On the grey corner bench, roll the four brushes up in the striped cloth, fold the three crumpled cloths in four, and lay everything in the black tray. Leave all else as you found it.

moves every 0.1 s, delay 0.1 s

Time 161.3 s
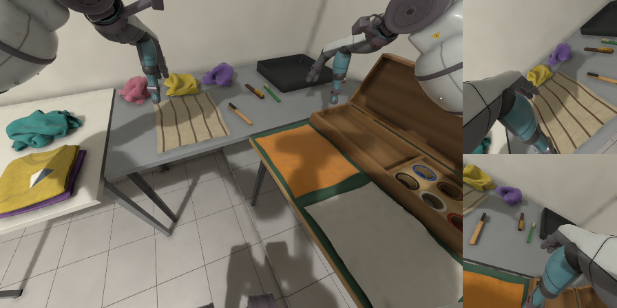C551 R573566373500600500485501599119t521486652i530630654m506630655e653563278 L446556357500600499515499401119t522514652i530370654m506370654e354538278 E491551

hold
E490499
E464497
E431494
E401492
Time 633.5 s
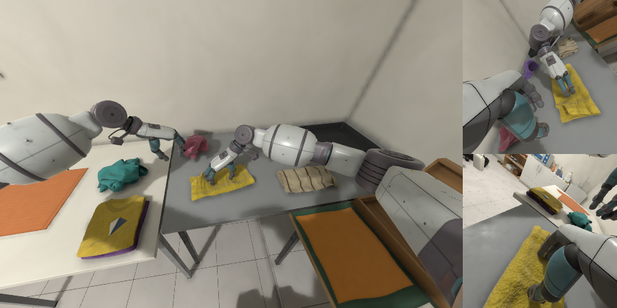C542 R486649366497600499405497469070t521513653i530603655m506603655e606584321 L435611369508600504413509451036t521470653i530414655m506414655e346568262 E490542

R500504500
R500504500
R500504500 L500500500
R500504500499500500500
hold
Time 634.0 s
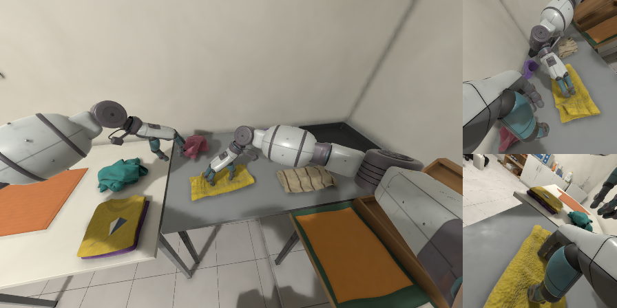C542 R486649366498600500405498469070t521513653i530603655m506603655e605584321 L435611369508600504413509451036t521470653i530414655m506414655e346568263 E490542

Rt501500501i500501499
hold
Rt501503501i500499500m500498500
Rt500505500i500495500m500495500
Rt500504500
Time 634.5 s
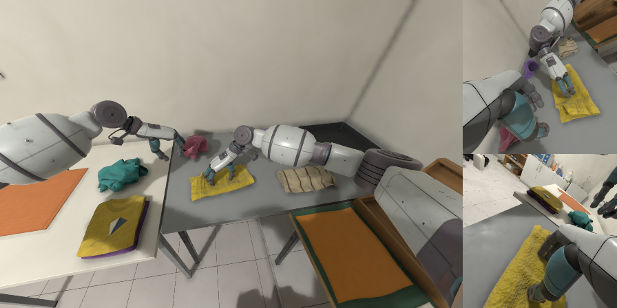C542 R486649366498600499405498469068t521513654i530602654m506601655e605584321 L435611369508600504413509451036t521470653i530414655m506414655e346568263 E490542

Ri500495500m500495500
R500504500t500504500i500495501m500495500
Ri500495500m500495500
Ri500495500m500495500
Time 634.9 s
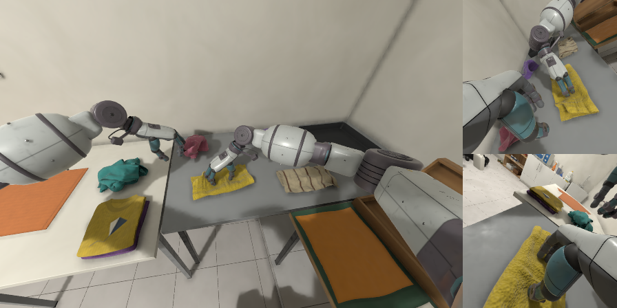C542 R486649366498600499405498469060t521514654i530595655m506595655e605584321 L435611369508600504413509451036t521470653i530414655m506414655e346568263 E490542

Rt500505500i500494500m500495500
Rm500495500
Rt501505500i500495500m500495500
Rt501506500i500494500m500495500
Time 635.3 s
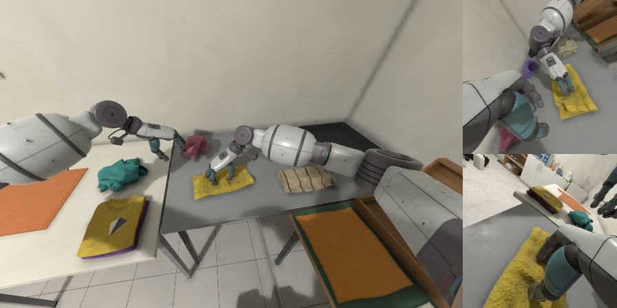C542 R486649366498600499405498469054t521516654i530590655m506590655e605584321 L435611369508600504413509451036t521470653i530414655m506414655e346568263 E490542

Ri500494500m500495500
Rt500507500i500494500m500495500
Rt500507500i500494500m500495500
Rt500507500i500493500m500495500
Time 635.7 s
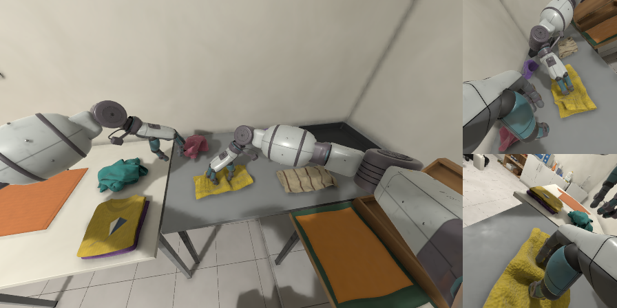C542 R486649366498600499405498469044t521519654i530584655m506584655e605584321 L435611369508600504413509451036t521470653i530414655m506414655e346568263 E490542

Rt501508500i500493500m500495500
Rt501508500i500493500m500495500
R500504500t501508499i500493499m500495500
Rt501508499i500492499m500495500
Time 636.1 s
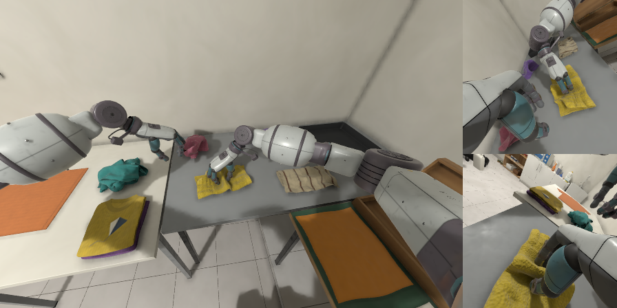C542 R486649366498600499405498469028t521527654i530575655m506576655e605584321 L435611369508600504413509451036t521470653i530414655m506414655e346568263 E490542

Rt500507500i500493500m500495500
Rt500506500i500495500m500495500
Rt500506500i500494500m500495500
Rt500507500i500493499m500495500
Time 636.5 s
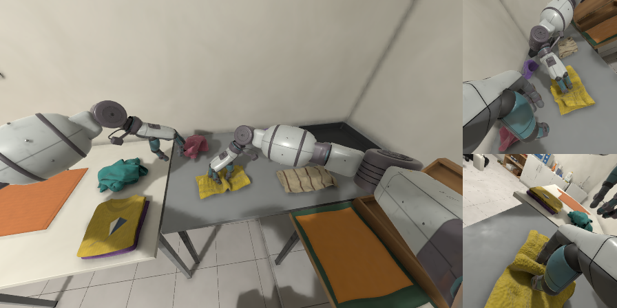C542 R486649366498600499405497469017t521532654i530569655m506571655e605584321 L435611369508600504413509451036t521470653i530414655m506414655e346568263 E490542

Rt500507500i500493499m500495500
Rt500503500i500496499m500495500
Ri500497499m500494499
Rm500493499
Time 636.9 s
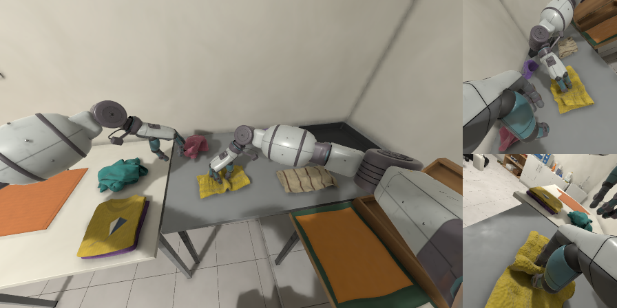C542 R486649366498600499405497469012t521533654i530566656m506566655e605584321 L435611369508600504413509451036t521470653i530414655m506414655e346568263 E490542

Rt502519496i499488496m500496498
Rt503532490i498479492m500493495
Rt505542484i498473487m501489493
Ri500473488
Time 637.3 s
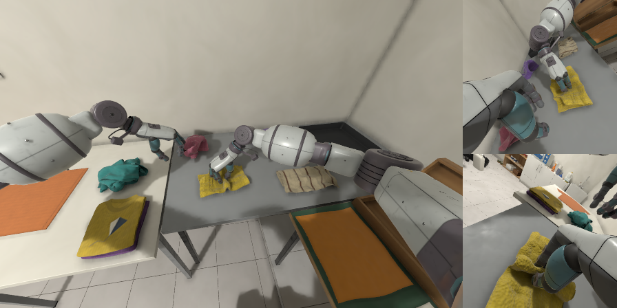C542 R486649366498600499405497469004t521538653i527563655m506563654e605584321 L435611369508600504413509451036t521470653i530414655m506414655e346568263 E490542

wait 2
Rt503538485m500489494
Rm500488494
hold
R500504499
hold
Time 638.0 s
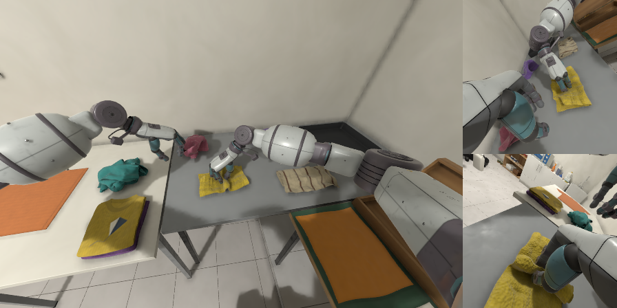C542 R486649366498600499405497469003t522539653i529562655m506563654e605584321 L435611369508600504413509451036t521470653i530414655m506414655e346568263 E490542

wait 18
R500499499
R500493499
R500485500
R501478500
R501475500500501501500
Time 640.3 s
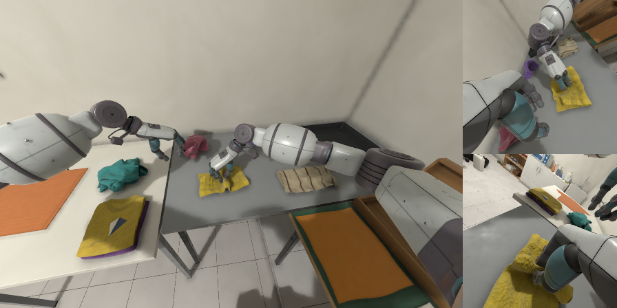C542 R486646366497600499405497469003t522539653i530562655m506563654e606583321 L436611369508600504413509451036t521470653i530414655m506414655e346568262 E490542

R501476500e505488502
R502476501499500501500
R502475502499500502500
R504475503499501503500
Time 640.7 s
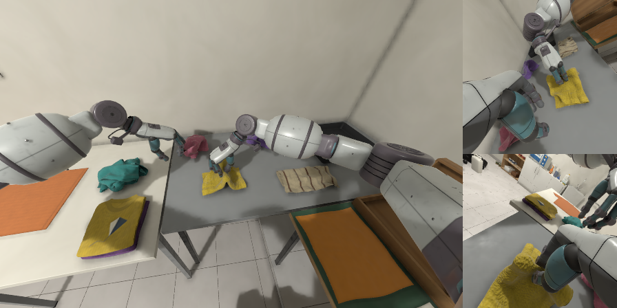C542 R486635366496600499405496470003t522539653i530562655m506563654e608578322 L435611369508600504413509451036t521470653i530414655m506414655e346568262 E490542

R507474505499501504500
R510474507498501504500
R512474509498501504500e509491497
R513477511499501504500e509491497
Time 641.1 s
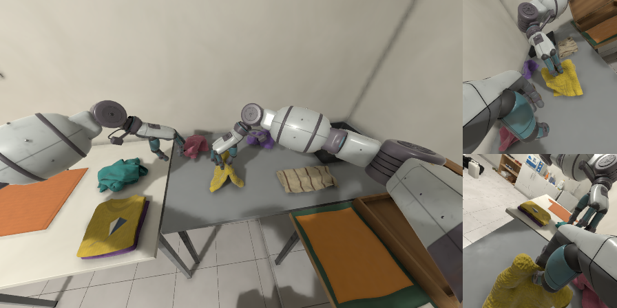C542 R489624368491600497405491471003t522539653i530562655m506563654e611576321 L435611369508600504413509451036t521470653i530414655m506414655e346568262 E490542

R513480511499501504500e508494497
R514488510498501504500e508499496
R514492511498501504500e508500495
R515496511499501504500
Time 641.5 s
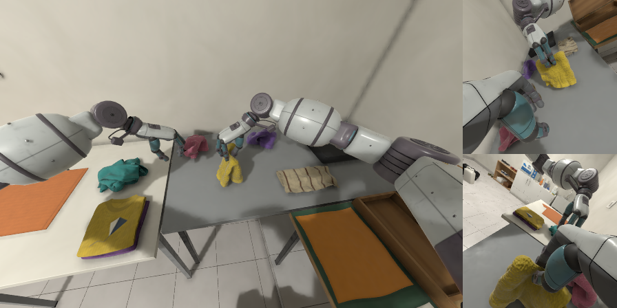C542 R494616373485599496405484473003t522539653i530562655m506563655e615573319 L436611369508600504413509451036t521470653i530414655m506414655e346568262 E490542

R515499510499501505500t504538485
R516501510499501505500
R516501510499501504500
R516501510499501504500
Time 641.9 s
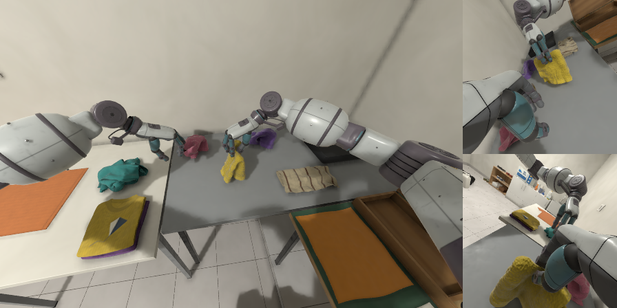C542 R500615377478597494406478475003t522539653i530562655m506563655e618575316 L435611369508600504413509451036t521470653i530414655m506414655e346568262 E490542

R517500511499501505500
R519501511499501505500m501487493
R520501511499502504500e508501494
R520501511499502504500e507500494
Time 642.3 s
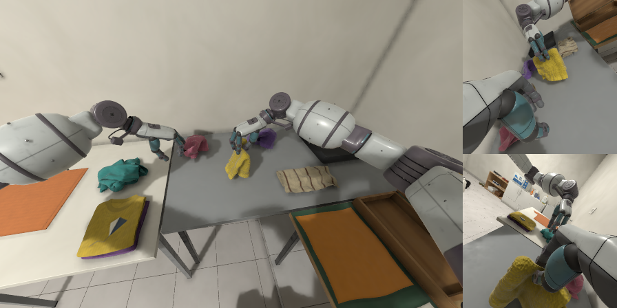C542 R508615382471595493407470477003t522539653i530562655m505563655e622577313 L435611369508600504413509451036t521470653i530414655m506414655e346568262 E490542

R520501512499501505500e506502494
R521501512499501505500
R522502512499501504500
R523500512499501504500m503488494
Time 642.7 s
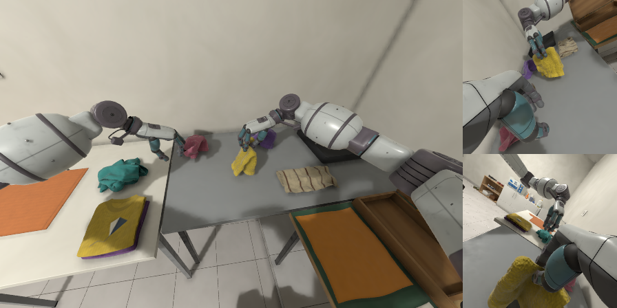C542 R517615387464593492409464479002t522540653i530562655m504562654e624578311 L435611369508600504413509451036t521470653i530414655m506414655e346568262 E490542

R524501513499501504500
R525502513499501504500
R524501513499501505500t503538485e503500497
R525502513499501505500
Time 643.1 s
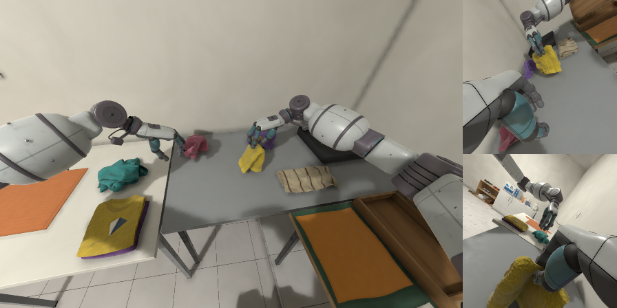C542 R526615392459591492411458481003t523540653i530562655m507563655e625580309 L435611369508600504413509451036t521470653i530414655m506414655e346568262 E490542

R526502514499502504500
R527503514499501504500
R527502514499501504500
R524502512499501504500
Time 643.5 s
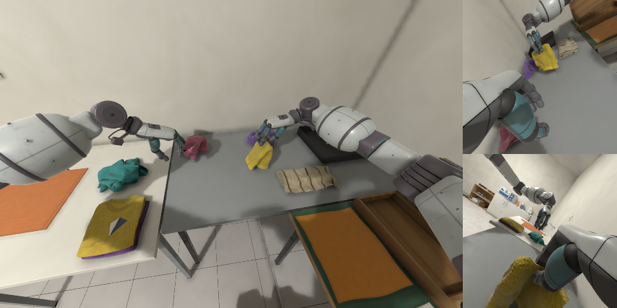C542 R537616398453588492414452484003t522540653i530563655m507563655e625580309 L435611369508600504413509451036t521470653i530414655m506414655e346568262 E490542

R521501511499501503500e498498502
R516501508499501502500
R512500506
R506501503500500501500
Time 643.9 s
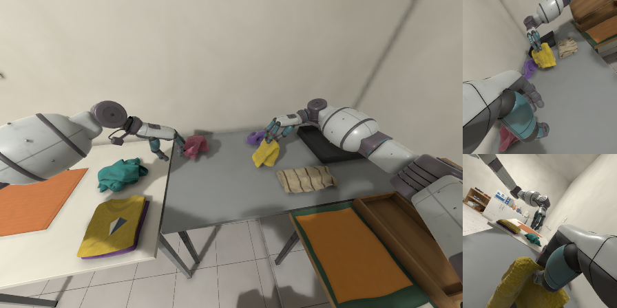C542 R545617402448585491416447486003t522540653i530563655m507563655e624581309 L435611369508600504413509451036t521470653i530414655m506414655e346568262 E490542

hold
hold
hold
hold
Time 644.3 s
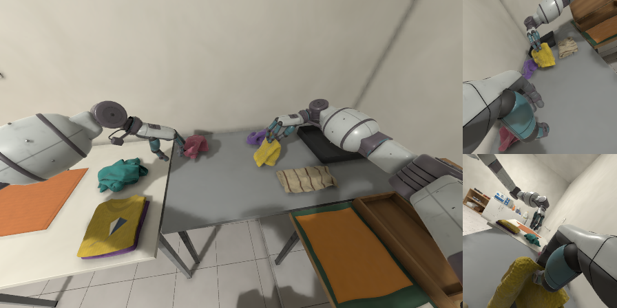C542 R547617403447585491417447486003t522540653i530563655m507563655e624581310 L435612369508600504413509451036t521470653i530414655m506414655e346568262 E490542

hold
hold
hold
hold
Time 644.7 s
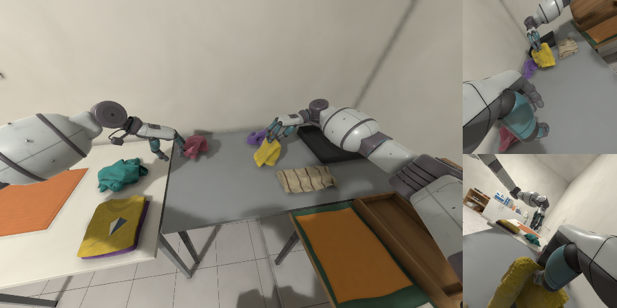C542 R547617403448585491417447486003t522540653i530563655m507563655e624581310 L435611369508600504413509451036t521470653i530414655m506414655e346568262 E490542

hold
hold
hold
hold
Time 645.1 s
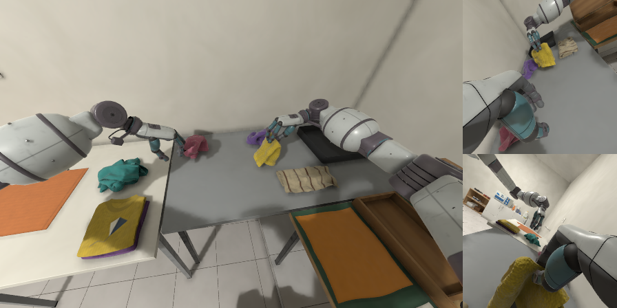C542 R547617403448585491416447486003t522540653i530563655m507563655e624581310 L435612369508600504413509451036t521470653i530414655m506414655e346568262 E490542

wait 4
R503502501500500501500
R506504501
R509508502499501502500
R511510503499502503500
R513511502499502503500
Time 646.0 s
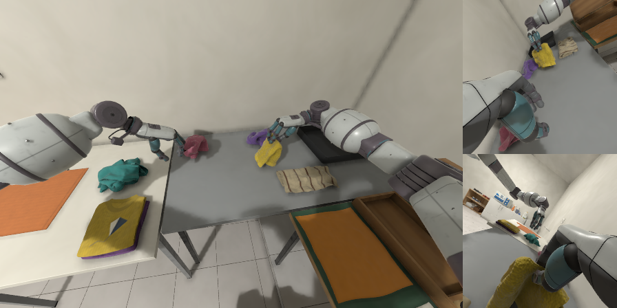C542 R549618404446584491417446486003t522540653i530563655m507563655e624582309 L435612369508600504413509451036t521470653i530414655m506414655e346568262 E490542

R513510502500501503500
R513510502500501503500
R512510503500501502500
R513510502500501501500
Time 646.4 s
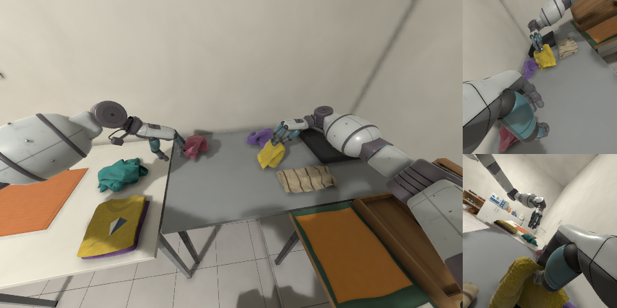C542 R555623405442581492420442489003t522540653i530563655m507564656e623584308 L435611369508600504413509451036t521470653i530414655m506414655e346568262 E490542

R513510502500501501500e501500500
R513510502
R513509502499501501500
R513508502
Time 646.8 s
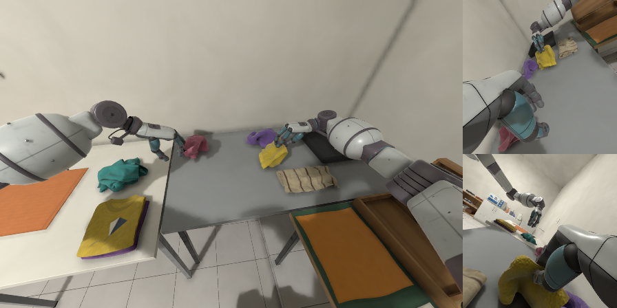C542 R560627405441580493420440490003t522540653i530563655m507564656e623585308 L436611369508600504413509451036t521470653i530414655m506414655e346568262 E490542

R513509501500501500500
R513509501500502500500
R514509501
R514509501500501501500
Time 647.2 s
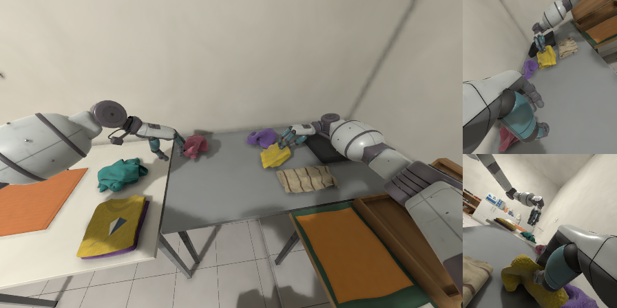C542 R566630406440580493421440492003t522540653i530563655m507564656e623586308 L436611369508600504413509451036t521470653i530414655m506414655e346568262 E490542

R513509501500501501500
R513510502500501501500
R513509502500501501500
R513508501500501500500
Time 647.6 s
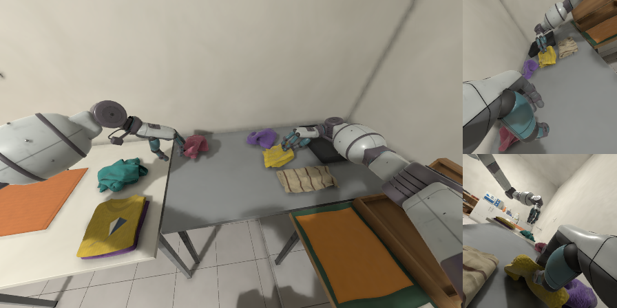C542 R571634407439579494421439493003t522540653i530563655m507564656e621587309 L435611369508600504413509451036t521470653i530414655m506414655e346568262 E490542

R514509501500501500500
R514509501500501500500
R513509501500502500500
R513509501
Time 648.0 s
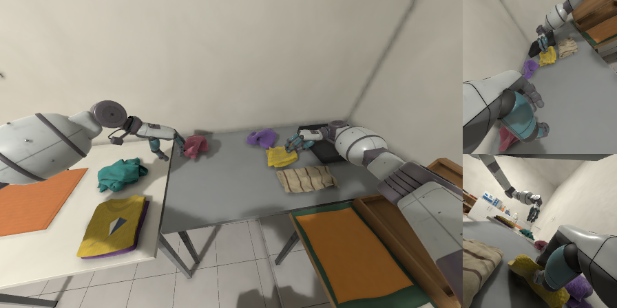C542 R577638407438579495422438494003t522540653i530563655m507564656e619588310 L435611369508600504413509451036t521470653i530414655m506414655e346568262 E490542

R513509501e494496505
R513509501500501500500e494496506
R513509501
R511508501500501499500
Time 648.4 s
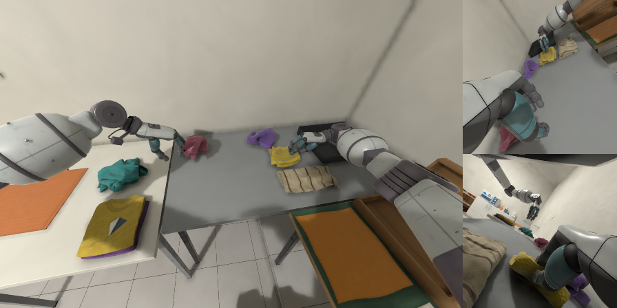C542 R583642408438579497422438496003t522540653i530563655m507564656e618587311 L436611369508600504413509451036t521470653i530414655m506414655e346568262 E490542

R509506501500501499500
R508505500
R505504500500501500500
R503502500
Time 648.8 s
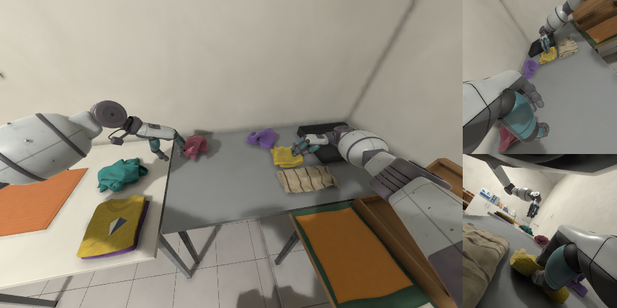C542 R587645408439579498421439497003t522540653i530563655m507564656e615587313 L435611369508600504413509451036t521470653i530414655m506414655e346568262 E490542

hold
hold
hold
Rt503534487i499478490m500489493
Rt501518494i500494496m499501496
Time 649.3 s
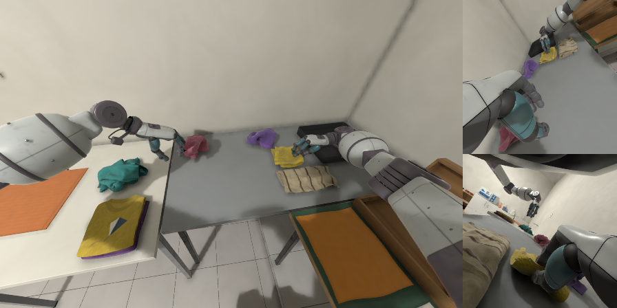C542 R588645408439579498421439498003t522540653i530563655m507564656e615587313 L435611369508600504413509451036t521470653i530414655m506414655e346568262 E490542

Rt500500499i500512500m499514500
Rt500492500i501517500m499517500
Rt499489501i500517499m500515500
Ri500510499m500507499
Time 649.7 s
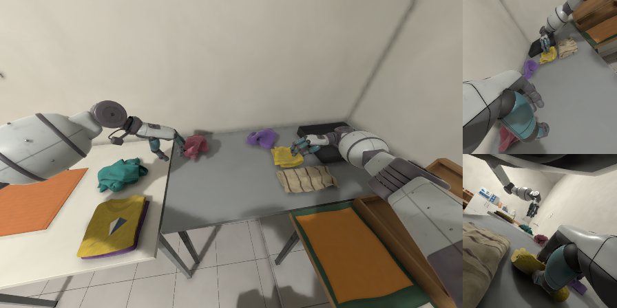C542 R588645408439579498421439498015t522540652i530575655m506577655e615587313 L435611369508600504413509451036t521470653i530414655m506414655e346568262 E490542

Rt500498501i500502500m500501500
Rm500499500
Rt500501500i500498500
hold
hold
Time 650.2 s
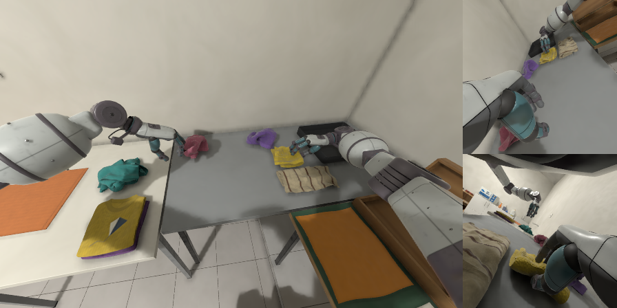C542 R588645408439579498421439498028t521533653i530582655m506583654e615587313 L435611369508600504413509451036t521470653i530414655m506414655e346568262 E490542

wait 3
R504498501
R510495501500500499500
R514489502500500496500
R514483502500500494500
R510476503500500491500
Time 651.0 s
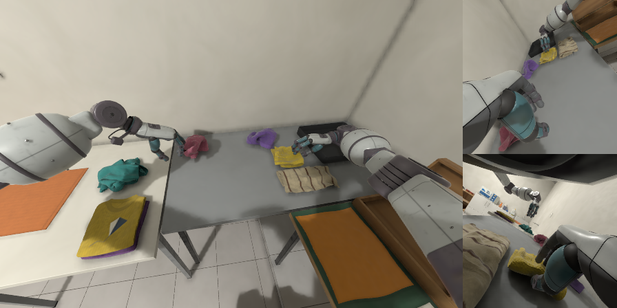C542 R592642409442581498419442498028t521533653i530582655m506583654e617584313 L436611369508600504413509451036t521470653i530414655m506414655e346568262 E490542

R502471502500501488500
R495468502500503486500
R492470501500504486500e532478481
R490473502500506489500
